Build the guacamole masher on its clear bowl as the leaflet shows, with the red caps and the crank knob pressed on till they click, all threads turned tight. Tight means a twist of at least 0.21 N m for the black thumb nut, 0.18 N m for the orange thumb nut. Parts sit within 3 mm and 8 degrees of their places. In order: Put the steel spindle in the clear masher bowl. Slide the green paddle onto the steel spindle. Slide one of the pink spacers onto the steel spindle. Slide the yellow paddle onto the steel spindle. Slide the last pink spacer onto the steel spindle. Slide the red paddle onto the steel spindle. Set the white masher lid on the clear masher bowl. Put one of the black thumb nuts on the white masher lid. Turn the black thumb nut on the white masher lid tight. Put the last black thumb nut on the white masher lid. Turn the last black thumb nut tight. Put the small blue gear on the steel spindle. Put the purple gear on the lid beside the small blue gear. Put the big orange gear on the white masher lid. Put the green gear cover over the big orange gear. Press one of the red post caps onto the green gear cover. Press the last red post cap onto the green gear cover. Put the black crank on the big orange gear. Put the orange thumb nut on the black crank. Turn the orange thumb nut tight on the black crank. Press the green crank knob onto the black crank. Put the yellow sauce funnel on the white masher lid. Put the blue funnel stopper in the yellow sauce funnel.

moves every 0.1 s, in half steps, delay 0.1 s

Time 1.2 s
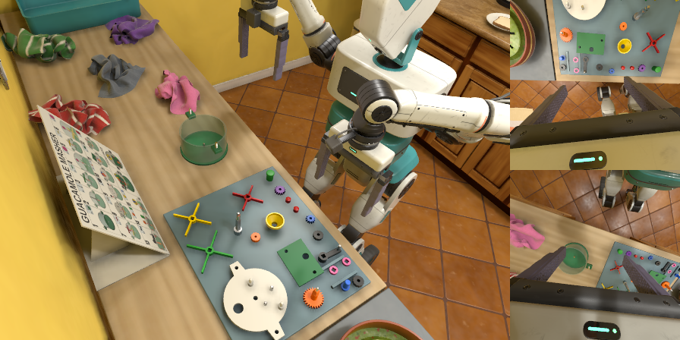C549 R511649476500600500567500426128e524605546 L559670383500600500433500574128e632617390

hold
B500500498
B500500493
B501500485
B502500478
B502500471
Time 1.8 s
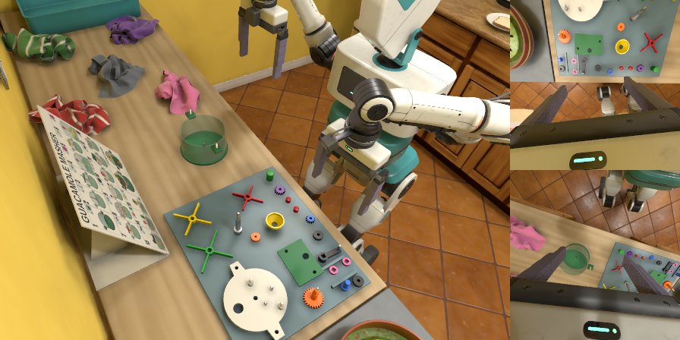C549 R510649478500600500565500424128e525605548 L556670384500600500435500576128e630617390

R499500502 L497500501 B502500464
B503500457
B503500451
B503500446
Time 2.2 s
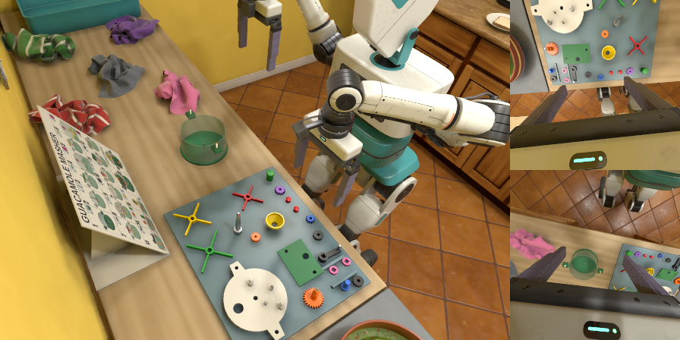C549 R508649490500600500557500418128e530605558 L543670391500600500443500582128e617617388

B504500441
B504500436
B504499431
L499500502 B505499427
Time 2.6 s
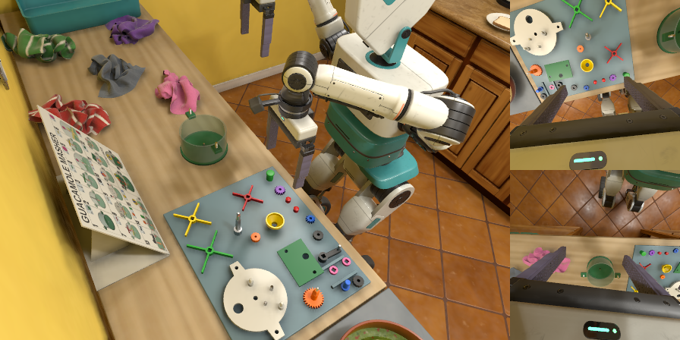C549 R506649509500600500541500409128e541606572 L523670405500600500459500591128e595617390

R501500503 B505500424
B505500422
B505500420
B505499419
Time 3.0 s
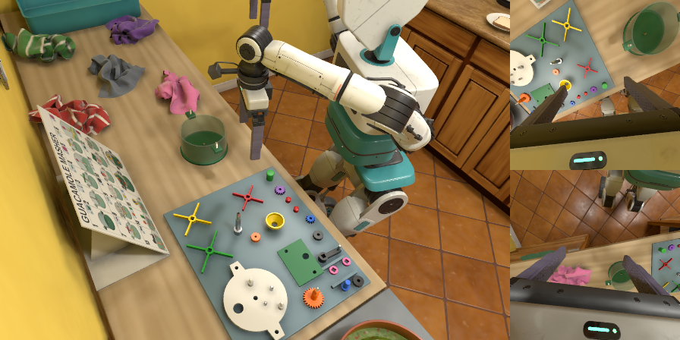C549 R510649534500600500519500402128e558606587 L502671429500600500481500598128e569617397

B505499418
B505500418
B505500419
B505500420
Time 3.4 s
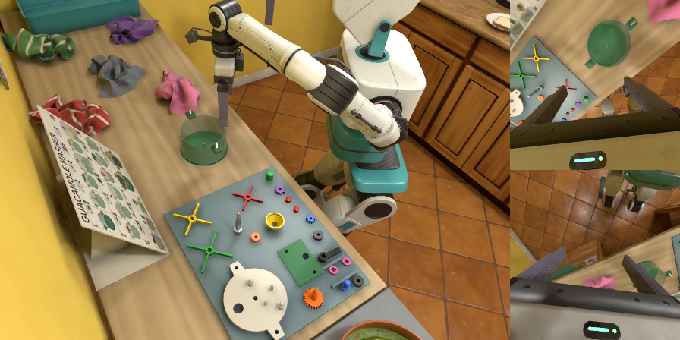C549 R520649559500600499493499400128e580606598 L486670459500600500507500600128e543617411

B505499422
B505499424
B505500428
B504500432
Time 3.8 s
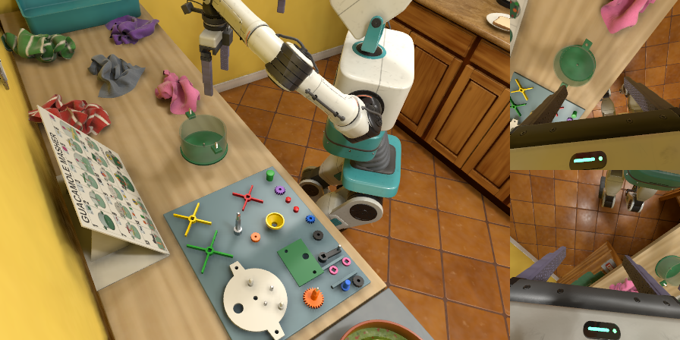C549 R536649579500600500469499405128e603606603 L479670491500600500530500595128e522617431

B504500436
B504500440
B503500446
B503500452
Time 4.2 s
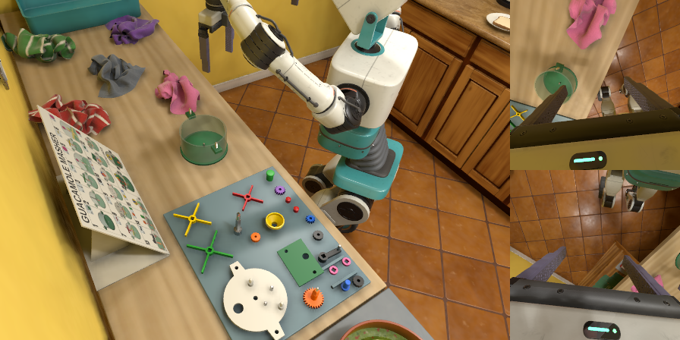C549 R552649593500600500451499413128e623606603 L478670518500600500549500587128e509617450

L501500498 B503500458
R498500499 L499500497 B502500465
B502500472
B501500478
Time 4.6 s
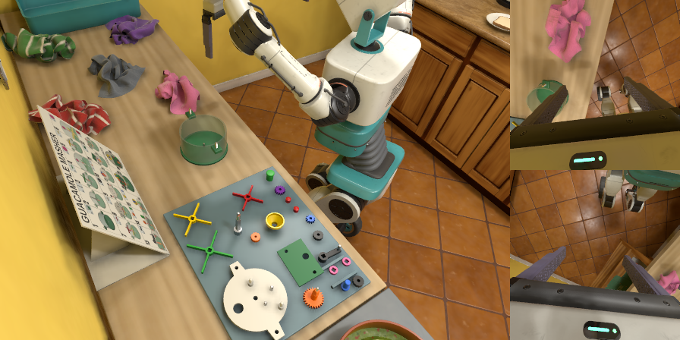C549 R564649600500600500440500420128e635606600 L481671535500600500560500580128e502617464

B501500485
R498500499 L499500497 B501500493
B505500498
B518500500
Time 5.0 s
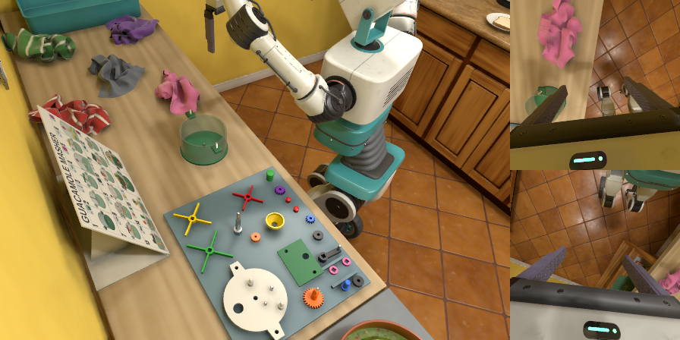C549 R568649602500600500436500423128e640606599 L483670541500600500564500577128e500617469

B534500501
B545500501
L495504504 B548500500
B543500500
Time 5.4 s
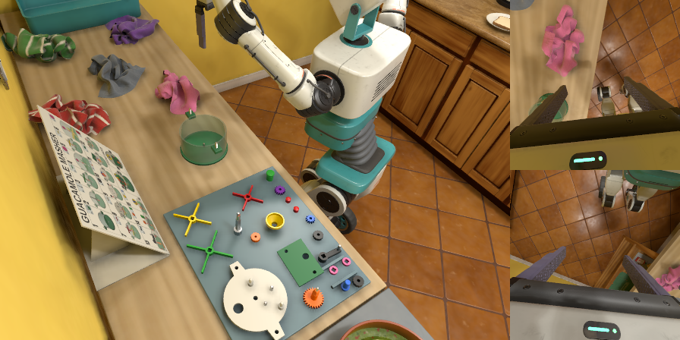C549 R558649610500600500436500423128e630605607 L473670549500600500564500577128e490617477

B530500500
B513500500
B501500504
B498500511
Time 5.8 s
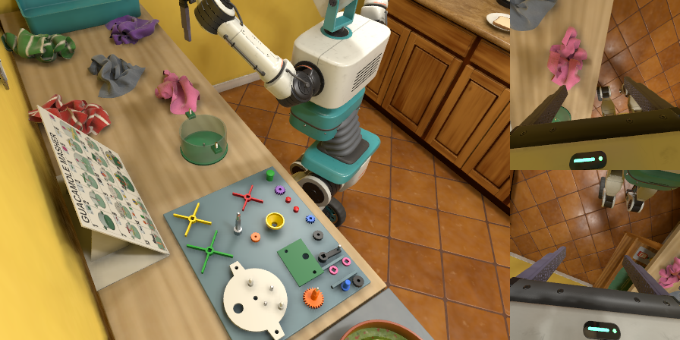C549 R547650620500600499436500423128e619605616 L461671558500600500564500577128e480617486

B500500521
B502500530
L496502498 B503500538
B503500546
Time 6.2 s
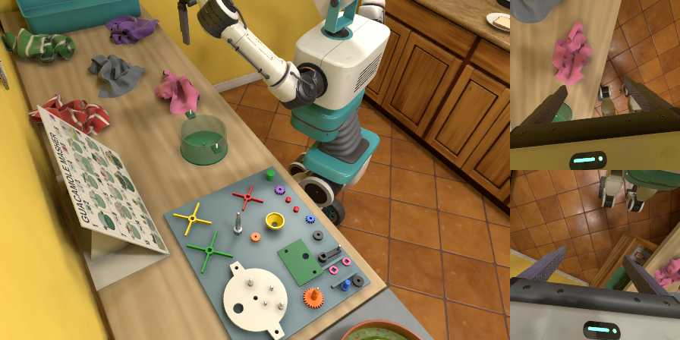C549 R541649617500600500441500419128e613605618 L460670551500600500559500581128e482617480

R498500499 B504500553
B504500559
R498500499 B504500565
L501500498 B504500570
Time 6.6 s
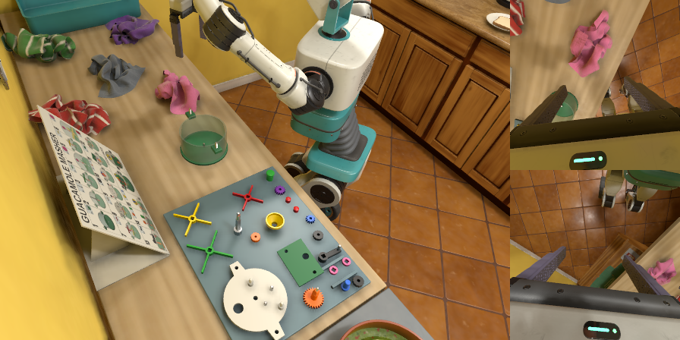C549 R524649609500600500454500411128e595605622 L454671531500600500546500589128e487617464

B505500574
R498500499 B505500577
B505501579
B505501580
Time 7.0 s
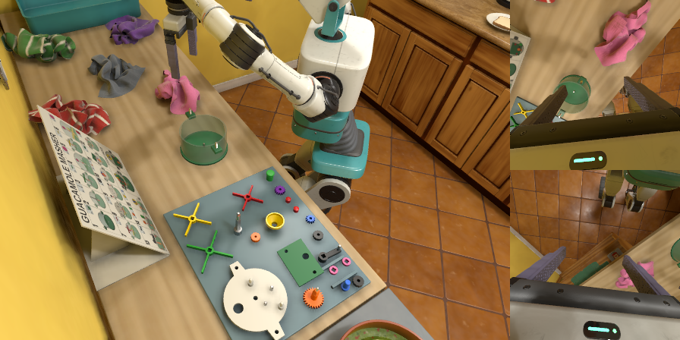C549 R503649594500600500476500403128e569605622 L453671502500600500524500597128e500617444

B505500580
B505500578
B505500576
B504501573
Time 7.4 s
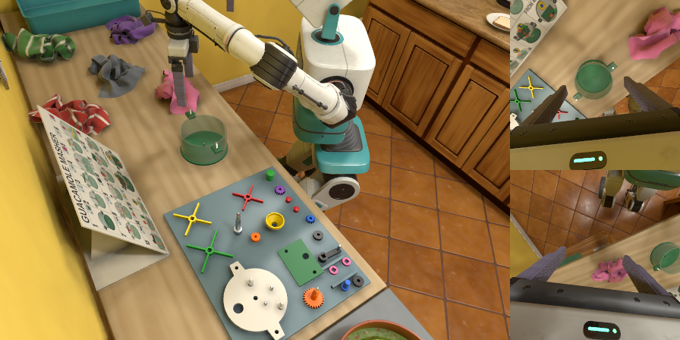C549 R485649572500600500500500400128e541605616 L459671471500600500500500600128e518617427

B504501569
B504500564
B504500559
R501500503 B503500552
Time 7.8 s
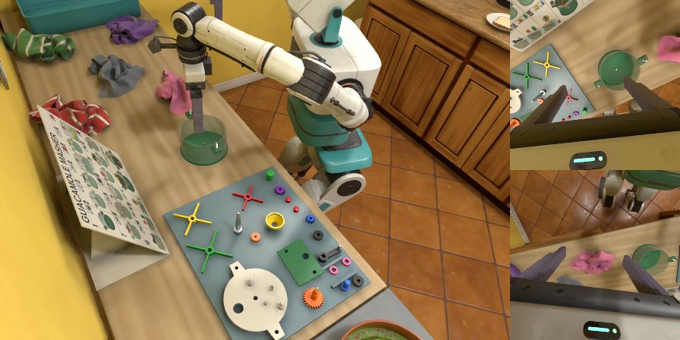C549 R473649550500600500522500402128e519605605 L470671445500600500478500598128e537617415

B503500544
B502500537
L499500502 B502500529
R499500502 L499500502 B501500520
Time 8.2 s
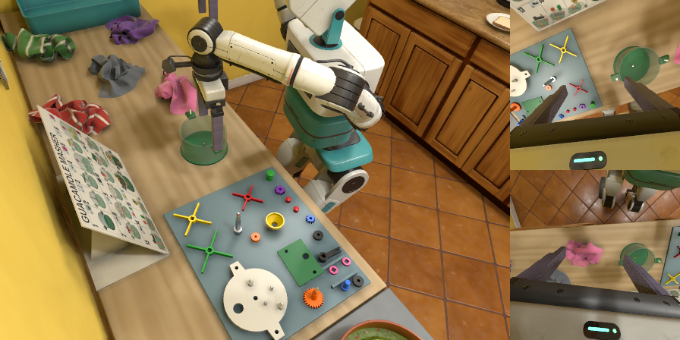C549 R469649535500600500535500406128e506605595 L480671430500600500465500594128e551617410

B500500510
L498500504
R501500503
hold
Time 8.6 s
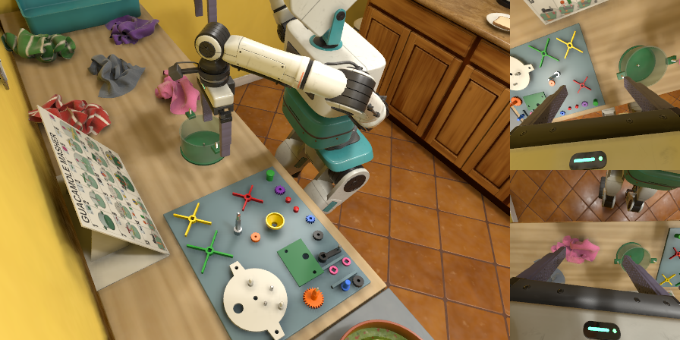C549 R468649531500600500539500408128e503605592 L483671427500600500461500592128e555617409

hold
hold
R496506498498508492500e484510501 L511512474500496500500
R495512497495516484500e466522500 L525526445500492500460
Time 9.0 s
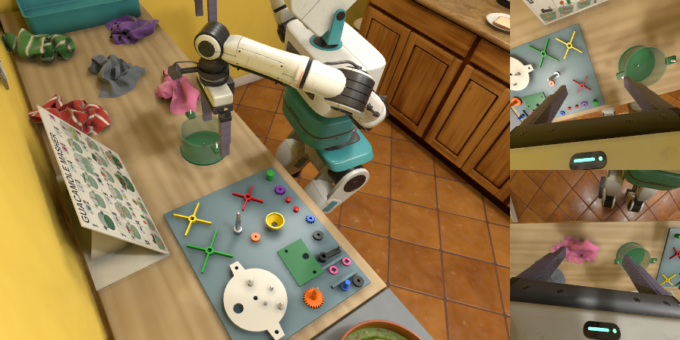C549 R468649531501600499538499408128e503606593 L483671426500600500461500592128e554617409

R492514494493522478500e457532500 L532542426500490500460
R493516492494526477500e460532499 L536552419500490500460
R492516494493526476500e470524498 L538558416500490500460
R490516493493526476500 L538560416500488500460
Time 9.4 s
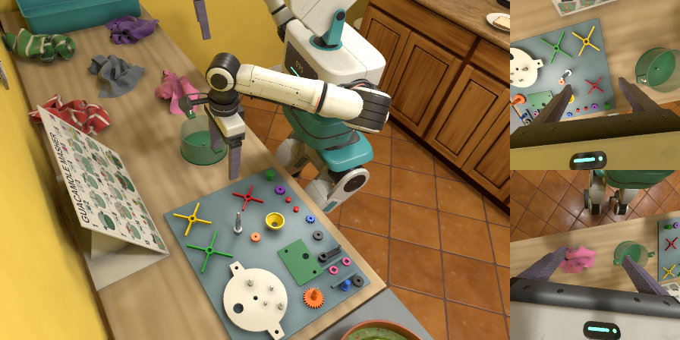C549 R466653530517598493520490403128e495611593 L490681410500600500454500589094e563622400

R490516493493526476500 L537560418500488500460e540550454
R491516491493526476500 L535560421500490500460e536552458
R489514490493526476500 L528554438498492499460
R489514492493524476500 L520544458498494499474
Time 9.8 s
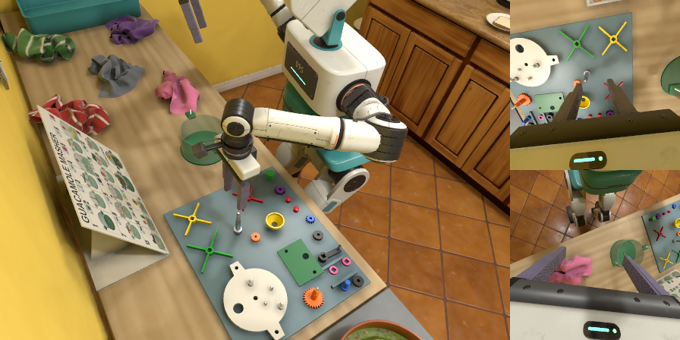C549 R464656528532593482498482402128e491616593 L498694392500600501447499585048e572632390

R488514493493524476500 L509524480
R489514492493526476500
R489514492493526476500
R489514492493526476500e482532517
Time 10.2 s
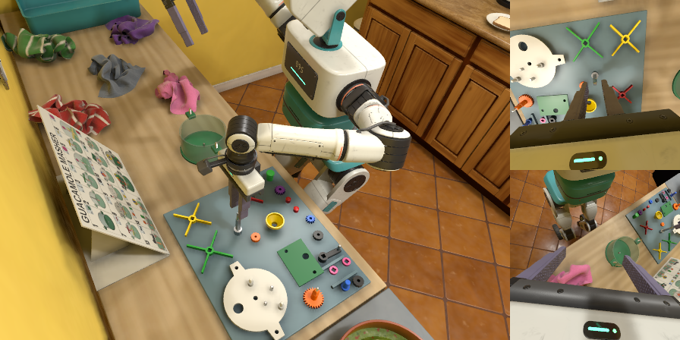C549 R461659526545584470475479405128e486621594 L500699388500600500445500584030e575635388

R488512489493526476500e483534518 Le499506497
R487512491493526476500
R487512491492526477500
R487512491493526476500e488536523
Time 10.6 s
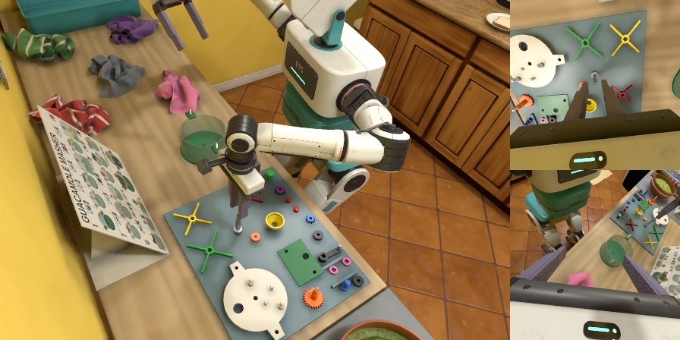C549 R459662524552573455453481414128e483628597 L500699388500600500445500584030e575636387

R487514491493526476500e488538523
R484514492493526476500
R485512490493526476500
R485510490493526476500
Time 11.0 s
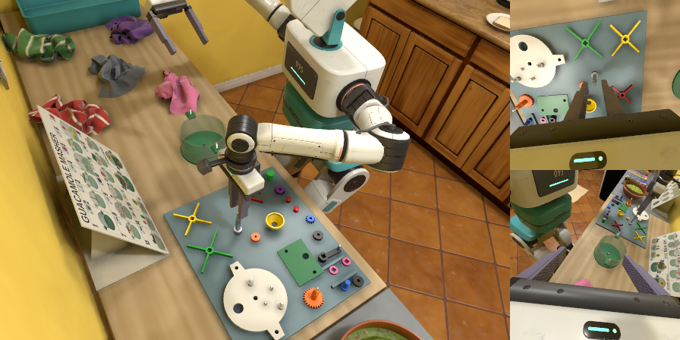C549 R455665522554560440433487427128e481635602 L500699388500600500445500584030e575636387

R484512492493526476500e499534527
R484512492492524477500e499538527
R483510493494522481500
R488508493497516485500
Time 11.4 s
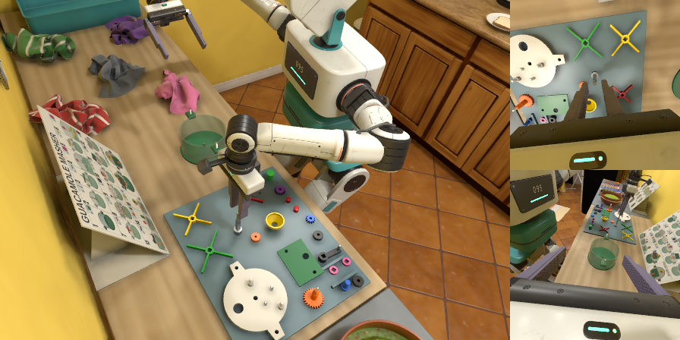C549 R452667520551546427419496441128e481642608 L500698388500600500445500584030e575636387

R495504497498508492500
hold
hold
hold
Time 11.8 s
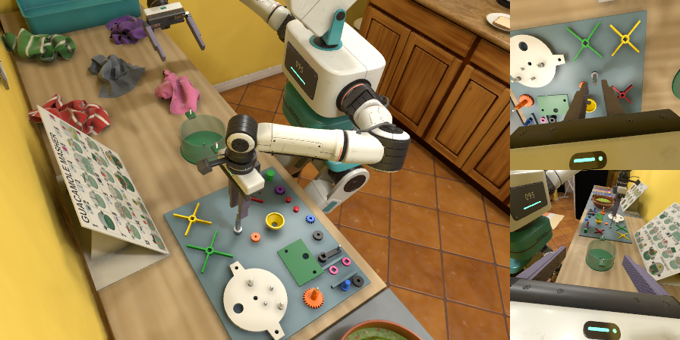C549 R451668519549542424416500446128e481645610 L500698388500600500445500584030e575636387

L500530500500504500500
L500558500500510500500
L502564501501510498500e501538485
L502554501500508500500
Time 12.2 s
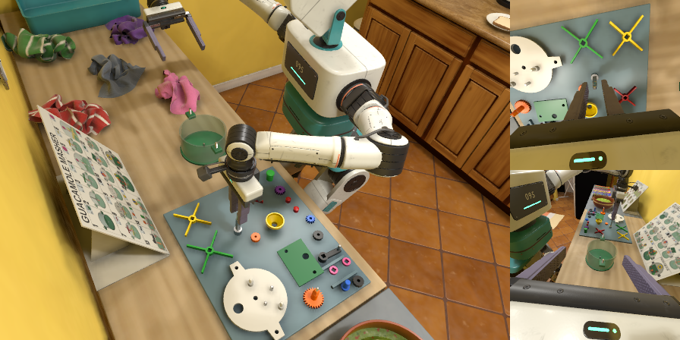C549 R451668519549543424416500446128e481645610 L500707388500600500449500586030e575639386

L500532500
L500508500500502500500
R500500500
L500500500500500500470
hold
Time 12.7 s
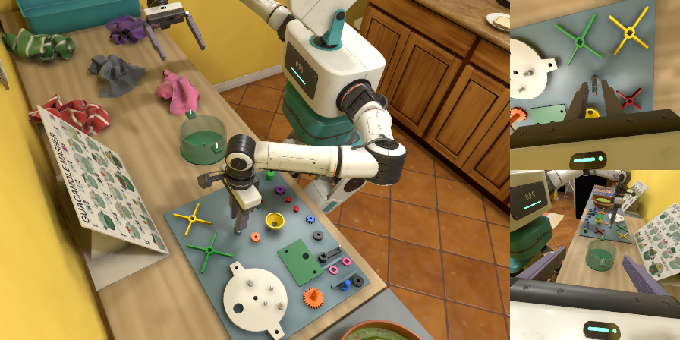C549 R451668519549543424416500446128e481645610 L500712388500600500452500588030e575643385

hold
hold
hold
hold
hold
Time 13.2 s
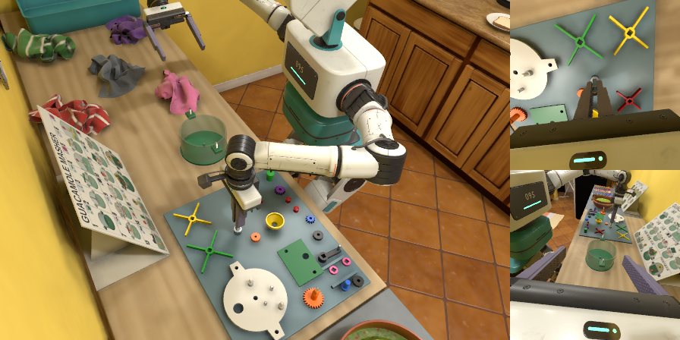C549 R451668519549543424416500446128e481645610 L500712388500600500452500587009e575643385

hold
L500462500
L497424505
L487406534
L474412566e467452528
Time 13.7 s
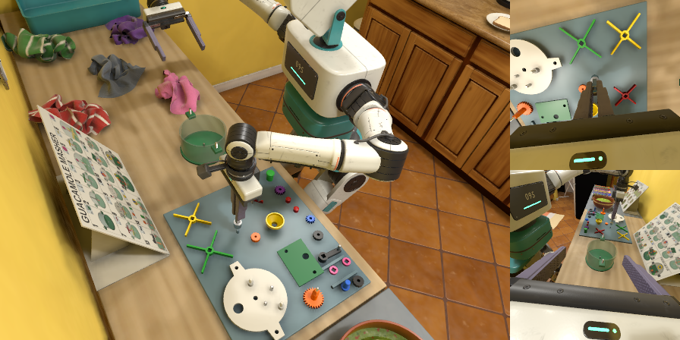C549 R451668519549543424416500446128e481645610 L499702390500600500451500587009e575641385

L466426586500498500500e459450535
L464440598500496500500e453456538
L461450604e449462541
L460452606502498501500e446462546
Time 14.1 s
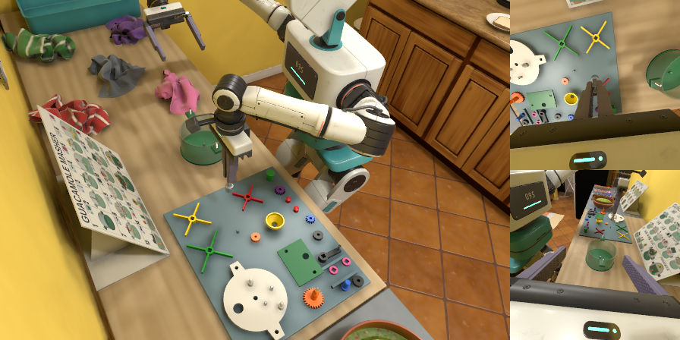C549 R451668519549543424416500446128e481645610 L492686409500600499450501587009e566631393

L460454606e445464552
L460452606500498500500e446466560
L460452606500498500500e445468566
L458452605502498501500e446472571
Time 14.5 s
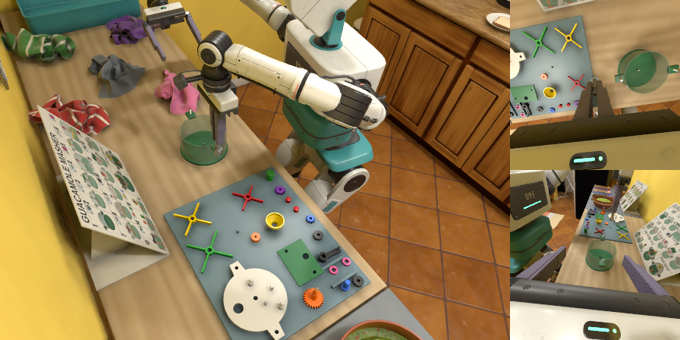C549 R451668519549543424416500446128e481644610 L483675433501600500449501586009e553622405

L460454606502498501500e447476578
L460456606e448480586
L459468607499498502500e449488588
L459490603499496502500e453500584
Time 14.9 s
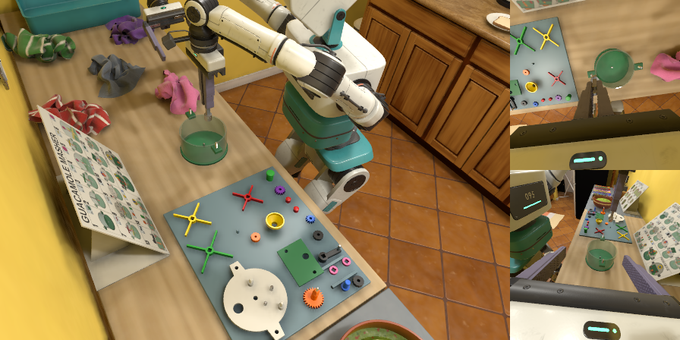C549 R451668519549543424416500446128e481644610 L474666456501600500448500585009e541617423

L471538575e466512548
L482584543e478522502
L492606516e486528475
L498606504e490530468
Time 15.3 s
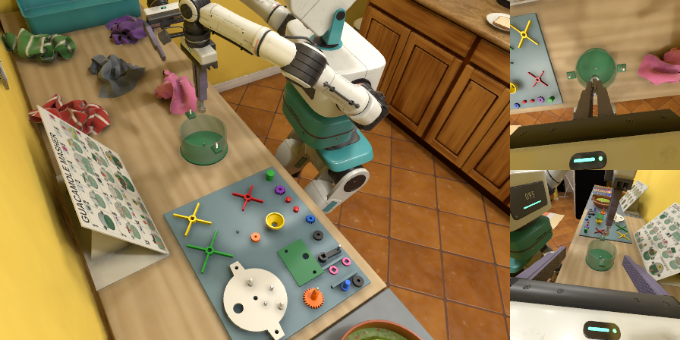C549 R451668519549543424416500446128e481644610 L469677471500600499446501584009e533619434

L500606500e490530472
L500604500e487532477
L501590498e489530483
L501572498e490524488
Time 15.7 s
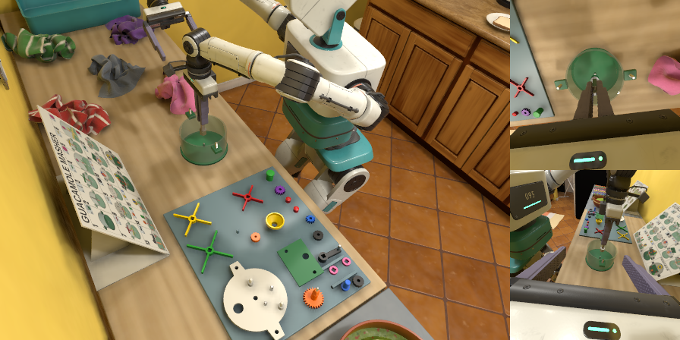C549 R451668519549543424416500446128e481644610 L469700471500600500446500584009e530626428

L502540501
hold
L500498500
hold
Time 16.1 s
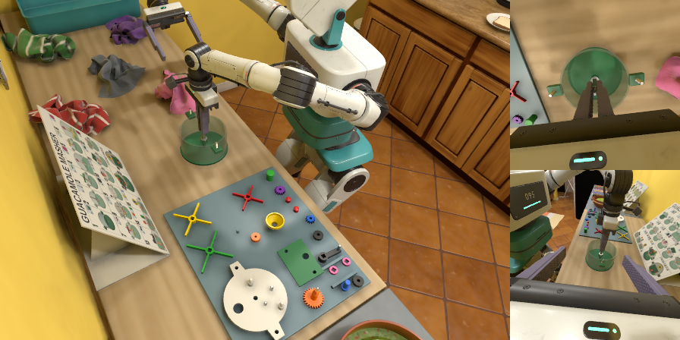C549 R451668519549543424416500446128e481644610 L469708471500600500446500584009e529629427

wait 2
L498508499
L498520499
L500526500
L500524500
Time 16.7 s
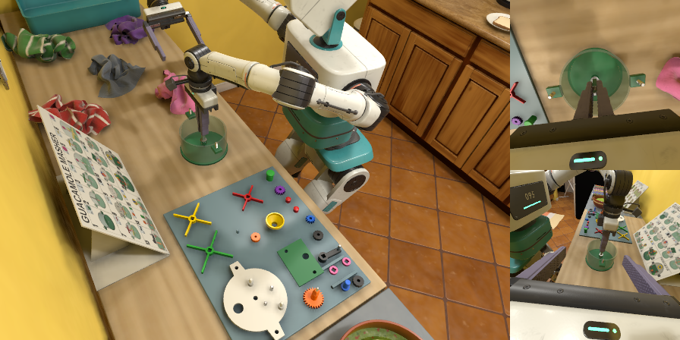C549 R451668519549543424416500446128e481644610 L469710471500600500446500584009e528630427

L500514500
L500504500
hold
hold
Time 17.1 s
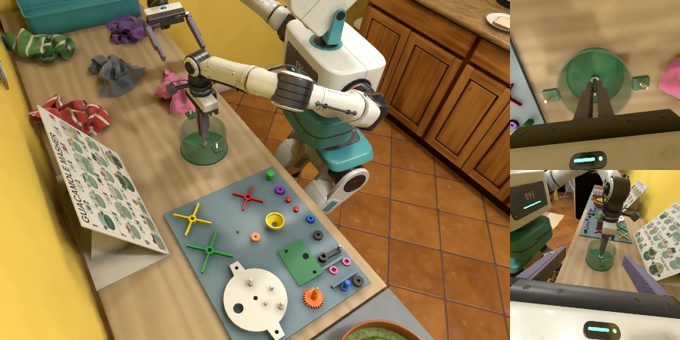C549 R451668519549543424416500446128e481644610 L469713471500600500446500584009e527632426

L500502500502500501521
hold
hold
hold
hold
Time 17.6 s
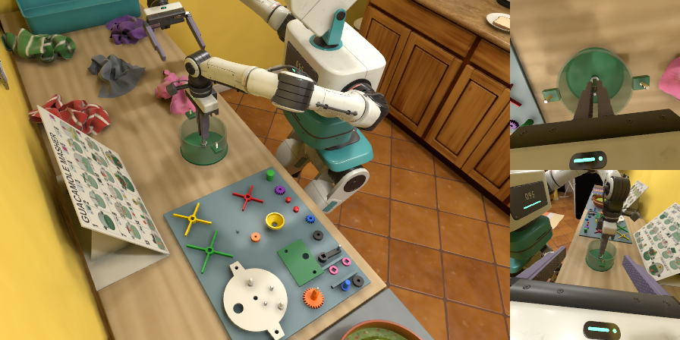C549 R451668519549543424416500446128e481644610 L469713471500600501446499584013e528632426

hold
hold
hold
L500460500
L498418499
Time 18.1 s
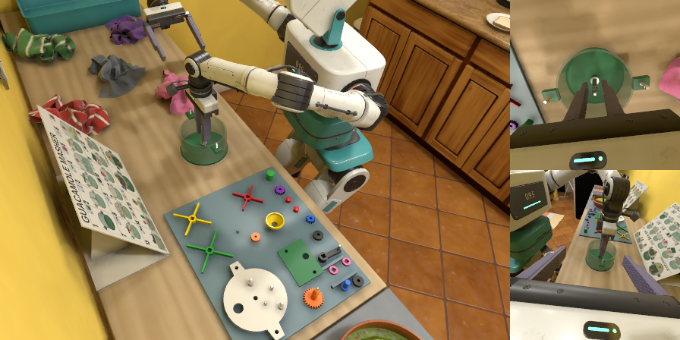C549 R451668519549543424416500446128e481644610 L469712471500600501446500584030e528632426

L499392497e518460517
L502390488e521460516
L507424447e527476483
L515472404499500497514e537494447
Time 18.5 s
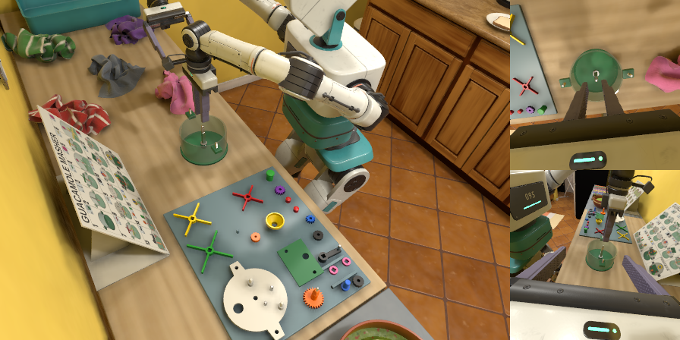C549 R451668519549543424416500446128e481645610 L469690469499600501447499584030e532624428

L518512381
L516532380500500500500
L517542382
L516542384e538526441
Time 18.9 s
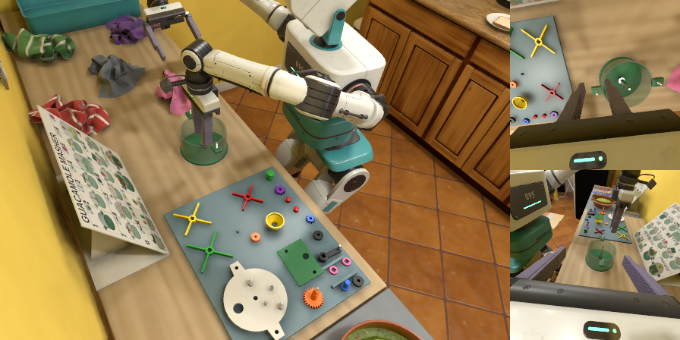C549 R451668519549543424416500446128e481645610 L472693443500600501446499584044e540626414

L517540382e536524449
L517540382e534528452
L515540381e532530456
L515540381e529530463
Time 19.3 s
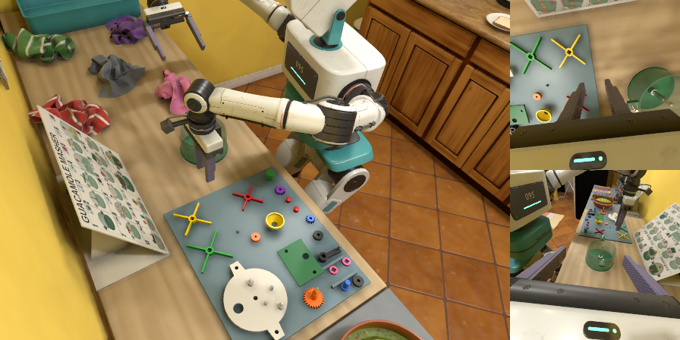C549 R451668519549543424416500446128e481645610 L476702417500600501446499584044e548632401

L516540384
L516542384
L516542384
L517542387
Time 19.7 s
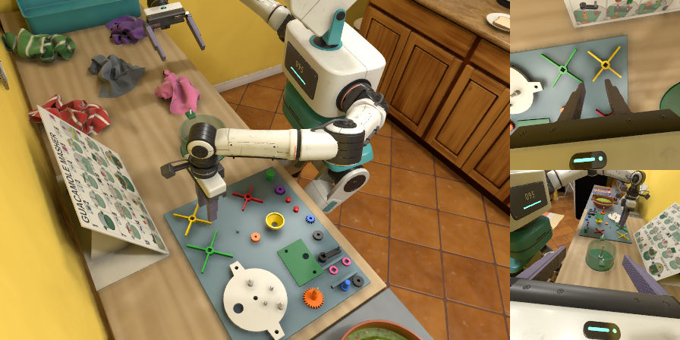C549 R451668519549543424416500446128e481645610 L479711391500600501446499584044e554640393

L513542407
L508538434
L504522466
hold
